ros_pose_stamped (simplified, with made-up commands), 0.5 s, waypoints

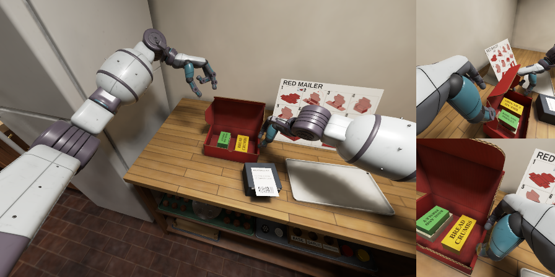R 684 -251 94, 8 31 -95, 98 -22 1, 23, tips 24 27 153, 22 87 154, 9 54 92. L 818 -12 273, -40 -40 -82, -51 84 -16, 34, tips 21 -21 153, 21 -95 155, 9 -54 93. Base. Head -2 44. Camera 189 -2 593, 72 -2 -70, -3 -100 0
right_pose: {position: {x: 0.6843, y: -0.2508, z: 0.0943}, orientation: {x: -0.770, y: -0.616, z: -0.130, w: 0.099}}
right_gripper: {position: 0.0231}
right_thumb: {thumb_x: 0.0241, thumb_y: 0.0269, thumb_z: 0.1528}
right_index: {index_x: 0.0224, index_y: 0.0871, index_z: 0.1537}
right_middle: {middle_x: 0.0088, middle_y: 0.0538, middle_z: 0.0915}
left_pose: {position: {x: 0.8178, y: -0.0122, z: 0.2731}, orientation: {x: 0.236, y: -0.925, z: 0.153, w: 0.255}}
left_gripper: {position: 0.0338}
left_thumb: {thumb_x: 0.0215, thumb_y: -0.0205, thumb_z: 0.1533}
left_index: {index_x: 0.0212, index_y: -0.0954, index_z: 0.1549}
left_middle: {middle_x: 0.0088, middle_y: -0.0541, middle_z: 0.0929}
base: {forward: 0.0000, left: 0.0000, turn_left: 0.000}
head: {pan: -0.029, tilt: 0.776}

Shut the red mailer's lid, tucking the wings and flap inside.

right_pose: {position: {x: 0.6867, y: -0.2489, z: 0.0744}, orientation: {x: -0.772, y: -0.616, z: -0.130, w: 0.092}}
right_gripper: {position: 0.0255}
right_thumb: {thumb_x: 0.0219, thumb_y: 0.0258, thumb_z: 0.1535}
right_index: {index_x: 0.0215, index_y: 0.0893, index_z: 0.1549}
right_middle: {middle_x: 0.0088, middle_y: 0.0538, middle_z: 0.0916}
left_pose: {position: {x: 0.8293, y: -0.0337, z: 0.2074}, orientation: {x: 0.196, y: -0.940, z: 0.155, w: 0.233}}
left_gripper: {position: 0.0303}
left_thumb: {thumb_x: 0.0215, thumb_y: -0.0235, thumb_z: 0.1529}
left_index: {index_x: 0.0217, index_y: -0.0924, index_z: 0.1543}
left_middle: {middle_x: 0.0078, middle_y: -0.0541, middle_z: 0.0930}
